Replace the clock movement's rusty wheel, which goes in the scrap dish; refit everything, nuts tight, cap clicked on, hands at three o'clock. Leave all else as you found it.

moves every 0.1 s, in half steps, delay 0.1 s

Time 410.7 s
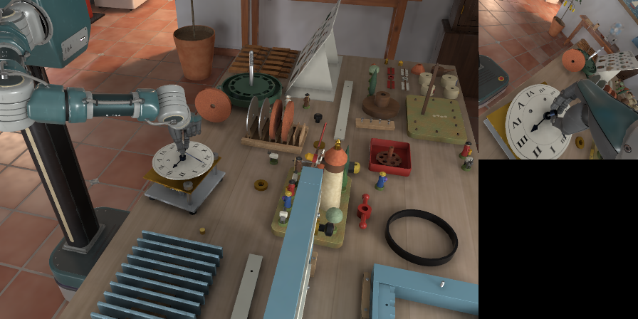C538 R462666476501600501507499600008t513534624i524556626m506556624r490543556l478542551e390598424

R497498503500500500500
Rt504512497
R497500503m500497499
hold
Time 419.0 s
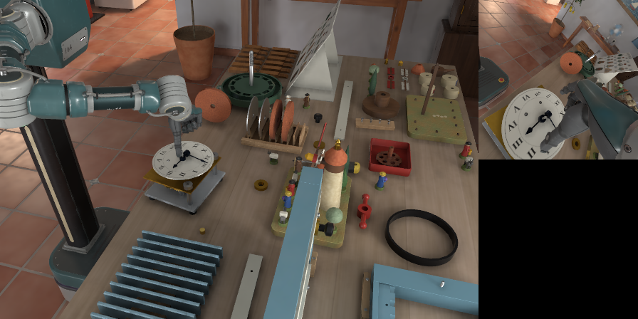C538 R463661477500600501506499600071t515488623i516605624m506543576r490540566l479539560e390596424

hold
R497498503495512496500t500509502i499488502
R499498504489524494500t500515502i499482502
R498498506485530493500t501514501i500484501
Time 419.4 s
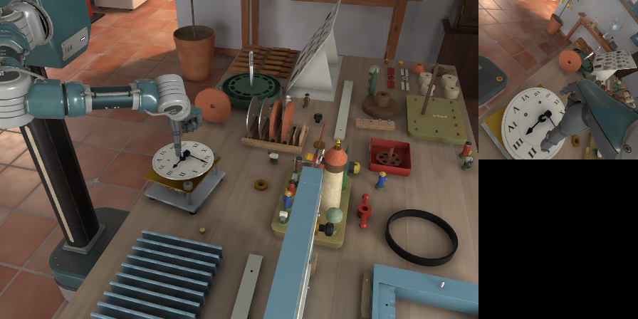C538 R463661477502600497515503599059t515495624i515594625m506544574r490540566l479539560e388595423

R499498507484532492500t500508500i500488500
R499500507485532490500i500488500
R499500507486532491500t500503498i500488500
R499498507485532493500t500508500i500494500
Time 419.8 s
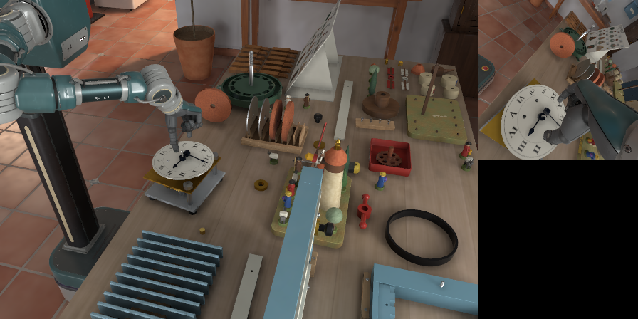C538 R463661477506599485538512592042t515504624i515578625m506544574r490540566l479539560e385592422

R499500507484532492500t500513500i500495500e497476500
R498500509484532492500t500512500
R498498509485534493500t500510500i500497500
R499498507485534493500t500501500i500494499r500500499
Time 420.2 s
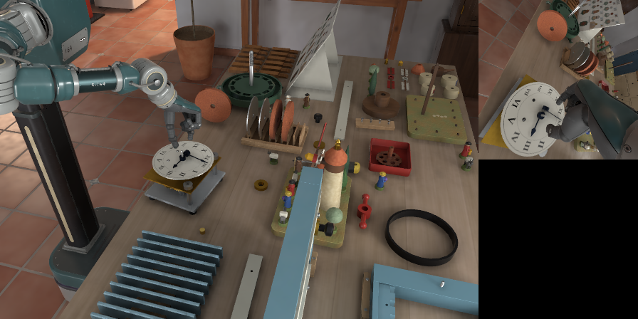C538 R463661478506595470563520575024t515519624i515573625m506544574r490540566l479539560e386588422

R501500506484534492500t500499500i500499500r499500500
R502500507485532490500t500499500r500500501
R501500508485532490500t500506499i500497499r500500499l500501499
R499500507484534492500t500502500i500501500r501500500l500501500
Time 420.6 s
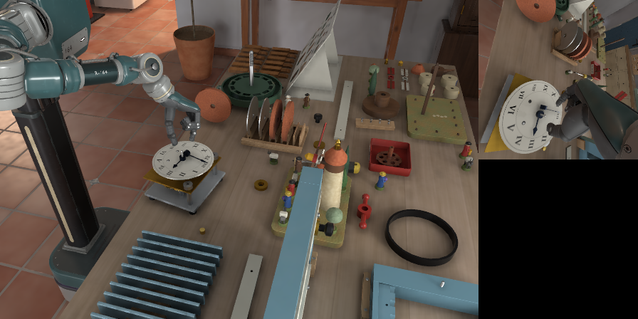C538 R463661478503591458580523555021t515520624i515570625m506544574r490540566l478539559e390587424

R499500507484534492500t500502500i500498500
R502500507485532493500t500505499i500495499m500500499r500500499l501500499
R501502506485532493500t500502500i500499500m500500501r499500500l501500500
R501502506484534492500t500500501i500503500m500500501
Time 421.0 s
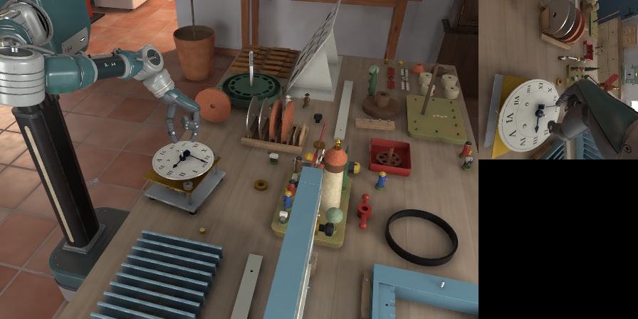C538 R464661479497586450591523534017t515524624i515568625m506544573r490540565l479539559e399588429

R501500508484534492500t500498501r500500501l500500501e548496529
R502498507484532492500
R501500506484532492500
R501502506484532492500
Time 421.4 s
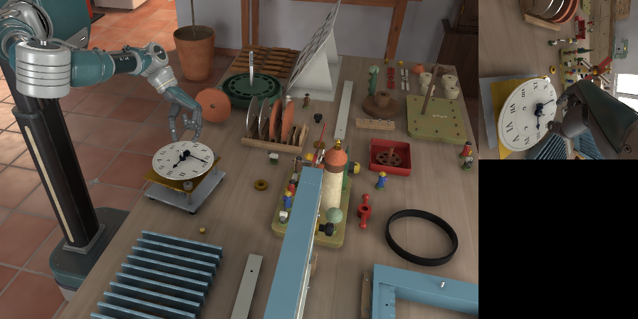C538 R464661479488580441598518505021t515522625i515572625m506544574r490540566l479539560e409588436

R502500507484532492500
R502500507485532493500
R501500506485532493500
R502500504484534492500e540508543
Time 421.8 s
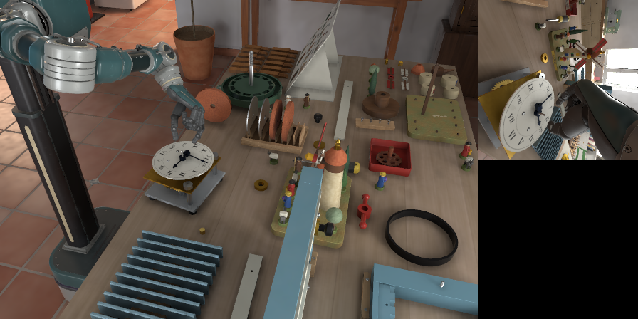C538 R464661480479575437598513482021t515522625i515572625m506544574r490540566l479539560e419590444

R501500506484534492500e542496550
R502502507485532493500e539488550
R503502505485530493500e535486549
R502514504487524494500e532492549
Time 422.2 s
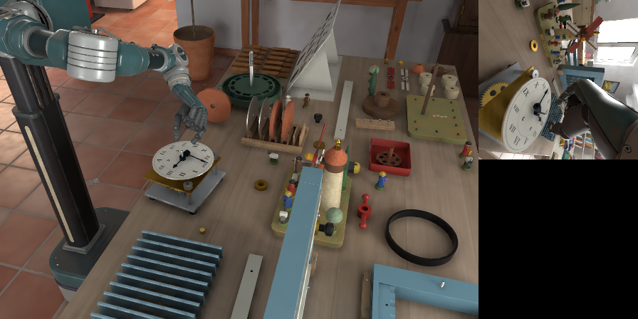C538 R465662480466568435590503456021t515522625i515572625m506544574r490540566l479539560e427589454

R502524504491518495500e525496542
R501528506e517498530
R499526504e510504519
R497516503
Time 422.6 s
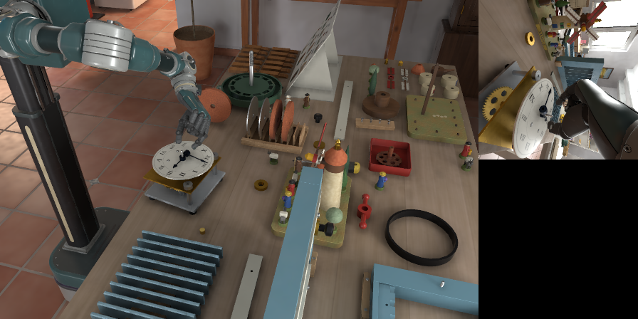C538 R465667481463567435587500451021t515522625i515572625m506544574r490540566l479539560e431588461

R499506502500500500500
hold
hold
hold
R499504504500496500500
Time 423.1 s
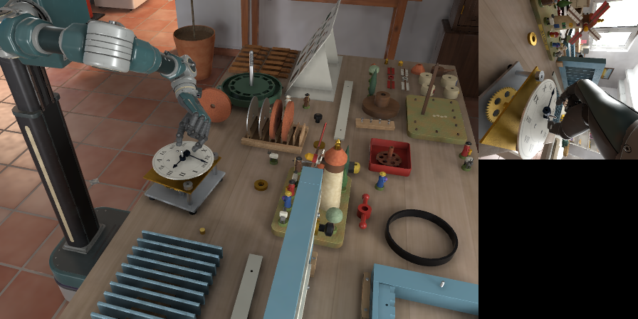C538 R465668480463567435587500451021t515522625i515572625m506544574r490540566l479539560e431589461

R499508504500494500500
R499510504500492500500
R497510503500492500500
R499510502500494500500
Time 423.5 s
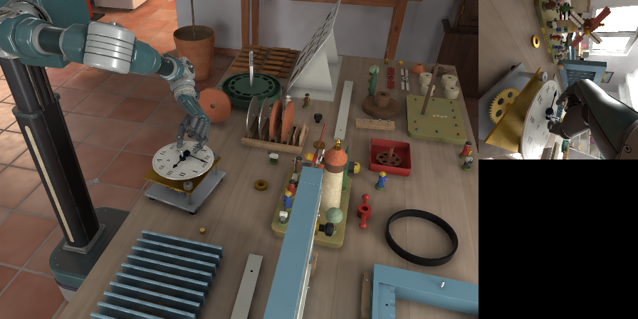C538 R465670481467567433590500456021t515522625i515572625m506544574r490540566l479539560e431589461

R499510502500496500500
R497510500
R497508500
hold
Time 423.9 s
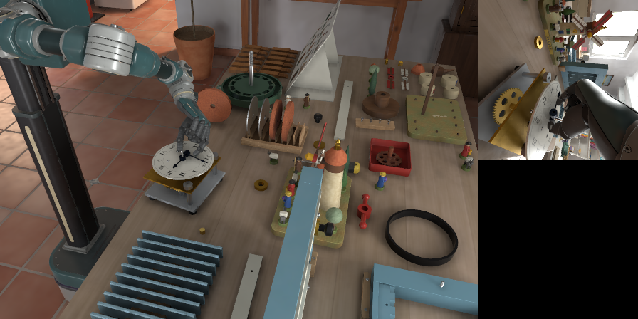C538 R465672480468567433590500457021t515522625i515572625m506544574r490540566l479539560e431591461

hold
hold
R497498500
R497498500498500499500t500504500i499499501
Rt500506500i499497501
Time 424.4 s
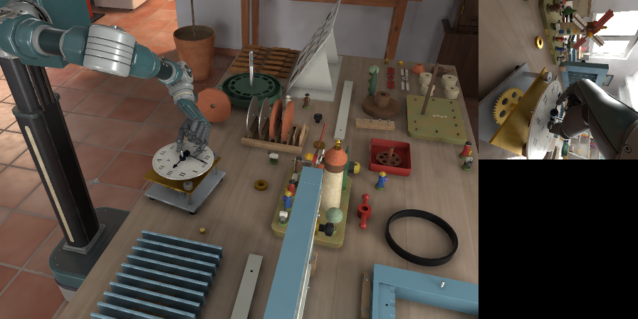C538 R465672480468567433590500457021t515522625i515572625m506544574r490540566l479539560e431591461

Rt500506500i500496500
Rt500506500i500493500
Rt500505500i500493500
Rt500505500i500494500
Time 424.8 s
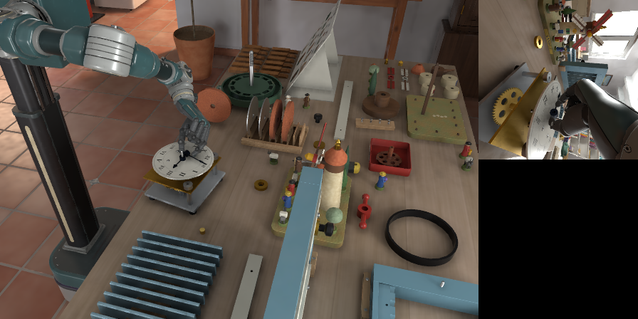C538 R465672480468567433590500457009t515531625i515565626m506544574r490540566l479539560e431591461

Rt500505500i501493500
Rt500505500i501493500
Rt500501499i500497499
Rt501505498i501494498m500500499r500500499l500500499
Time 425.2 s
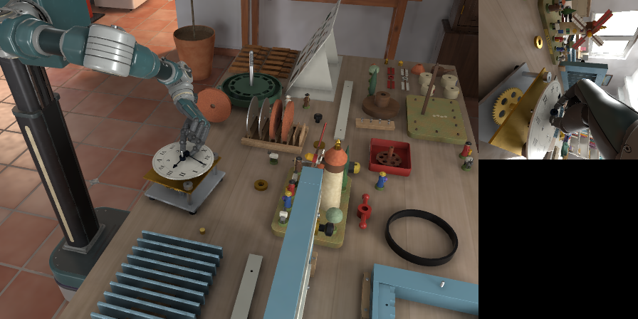C538 R465672480468567433590500457005t515533625i515561626m506544574r490540566l479539560e431591461

Rt501510497i501491497m500500497r500500497l500500497
hold
Rt501510497i501491497m500500497r500500497l501500497
Rm500500497r500500497l501501498
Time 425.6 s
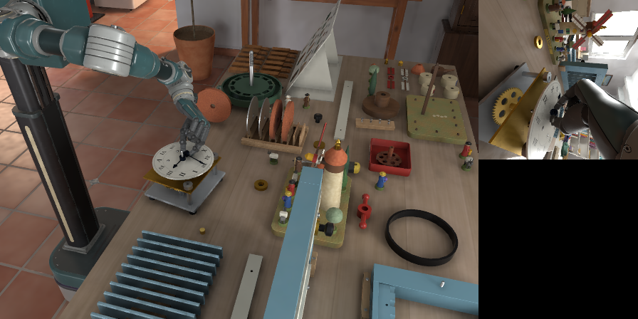C538 R465672480468567433590500457003t515534624i515560626m506544571r490540563l479540556e431591461

Rm500500497r500500497l501501498
Rm500500497r500500497l500500498
hold
Rm500500497r500501497l500500498
hold
Rm500500497l500501498
Rm500500497r499501499
Rt501508498i501493498l500501499
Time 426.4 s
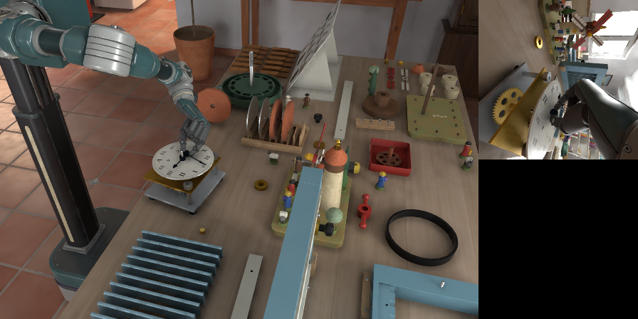C538 R465672480468567433590500457004t515534624i515560626m506544565r490541557l479541552e431591461

Rt501506498i501494498r500502499
Rt501505499i501495499m500500501r500501501l500500501
R499502502502500501500t501504499i501496499m500500503r500500502l501499502
R499504502t501504499m500500504r500499503l501499503
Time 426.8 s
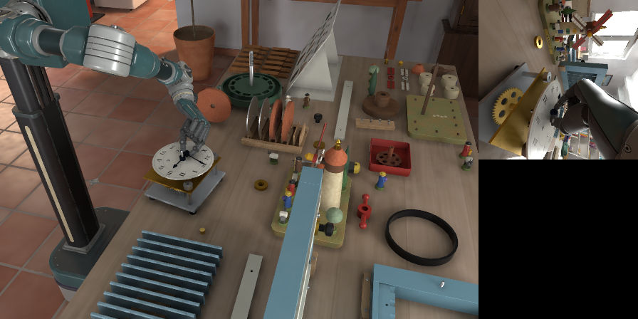C538 R465672480468567433590501457005t515533624i516561626m506544565r490542558l479541553e431591461

R499504502500500500500t501503499i500496499m500500504r500499503
Ri500497499l500499502
Rm500500502r500500502
Rm500500502r500500502l500500502
Rt502503500
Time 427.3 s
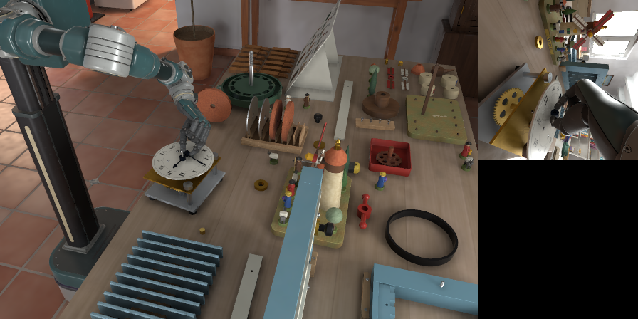C538 R465673480468567433590500457005t514533624i515562626m507544570r490541562l478540556e431591461

R496500502m500500502
hold
Rt502505499i501495499
Rt502508498i501493498m500500499r500500499l501500499
Rm500500497r500500498l501500498
Ri501492498r500500497
R499498502m500500497l500500498
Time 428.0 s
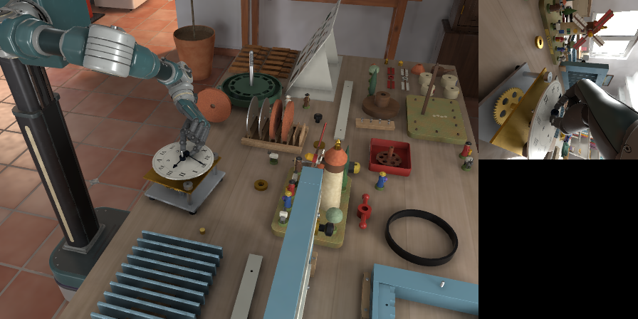C538 R465673480468567433590500457004t515533625i515561626m507544569r490541561l479540555e431591461

R500490503
R499478504i501493498m500500498r500501498l500501499
R499470504t499503499l500501499
R501468506503500497500t499501500i500499500
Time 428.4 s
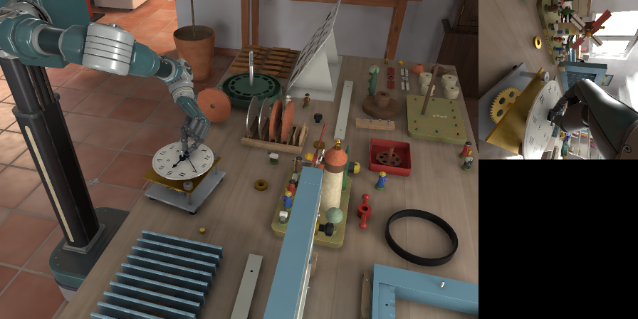C538 R465669480468567433590500457000t516540623i516554624m507544566r490542558l478541553e431589460

R500476503507500495500t499499502i500501502m499499508r500498508l500498506
Rt499500502
R499496502501500498500t499502501i500498501m500500506
Rt499504500i500495500e502494504
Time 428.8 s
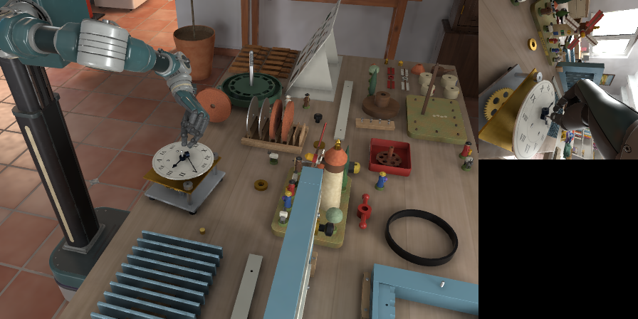C538 R466666481470570435590500457000t515540625i516554626m506543574r490540566l478539559e429587458

Rt500506498i500495498r500501499
Rt501508497i501492497m500500497r500500497l501501498
Rt501506498i501495498
R499494502500498500500t501504499i501496499r500500498
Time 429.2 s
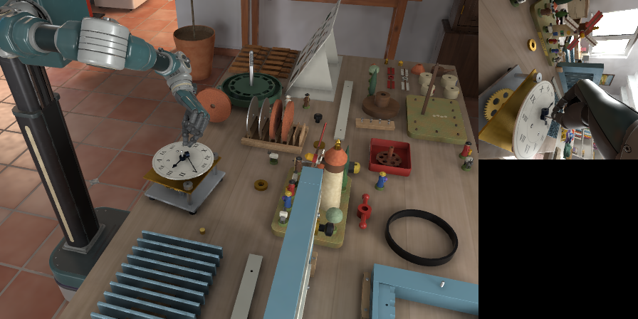C538 R466666481470570435590499457000t515542624i516553625m506543572r490540564l479540558e430586459

R496482502504496501500t500498500i500502500m500499500r499500500
R493476502512490502500t500489500i499510500m500500502r500500502l500499501
R490482500519482502500t500484500i498515500m500500503r500500502l500500502
R490492500525476505500r500500502l500500502
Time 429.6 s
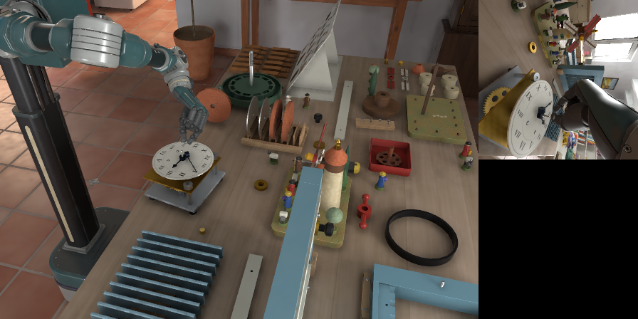C538 R464662481475576440594505467009t515530624i515564626m506543574r490540565l479539559e425582453

R488496498527474504500l500500501
R488496498527472504500
R488496498529472506500
R490496500529474506500e436494442
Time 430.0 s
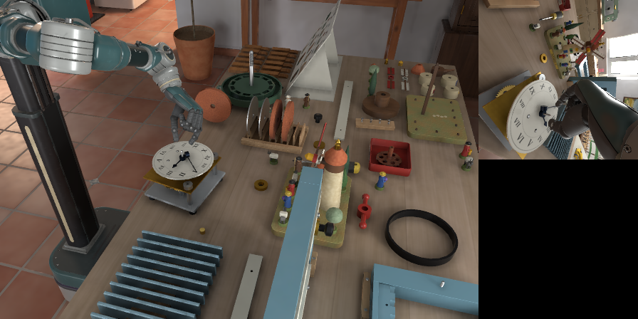C538 R463662480482585451598513486015t515526624i515568626m506543574r490540566l479539559e413581440

R490496497527474504500e433498446
R488498498527472504500e432504450
R490496497529474503500e430508453
R490498497527474504500
